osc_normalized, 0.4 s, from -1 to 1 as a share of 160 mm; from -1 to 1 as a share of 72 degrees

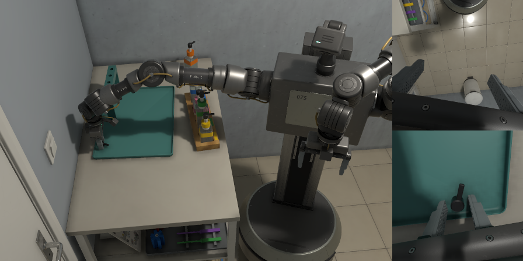R 273 -858 21, 0 0 -100, 93 37 0, 37. L 458 22 333, 0 0 -100, 0 100 0, 110. Base. Camera 1311 -91 1289, -67 -22 -71, -27 96 -4

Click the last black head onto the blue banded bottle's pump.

[0.000, 0.000, 0.000, 0.000, 0.000, 0.000, 1.00, 0.000, 0.000, 0.000, 0.000, 0.000, 0.000, -1.00, 0.000, 0.000, 0.000]
